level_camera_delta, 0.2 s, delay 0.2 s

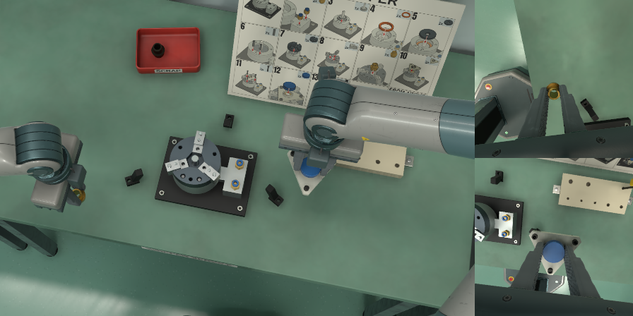R 143 1126 367, 0 100 0, 98 0 -20, 37. L -299 1228 342, 0 100 0, 20 0 98, 20. Base. Camera 1328, 1 95 32, 100 -1 0

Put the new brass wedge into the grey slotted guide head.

R500500500500500500464 L551422515500500500480 B500500500
